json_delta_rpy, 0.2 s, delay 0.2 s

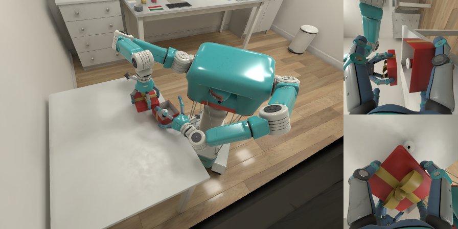R 381 -350 835, -1 -2 -100, -67 74 -1, 104, tips 0 -60 124, 59 0 123, 0 58 123, -58 0 123. L 392 -225 809, -56 -81 -14, -53 49 -70, 126, tips 0 83 117, 85 0 116, 0 -83 117, -80 0 120. Camera 903 -53 1432, -62 -19 -77, -35 94 5

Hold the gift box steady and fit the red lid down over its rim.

{"right": {"position": {"x": -1.0, "y": 36.6, "z": -0.2}, "rotation": {"roll": -0.1, "pitch": -0.3, "yaw": 3.5}, "grip": 0.71}}
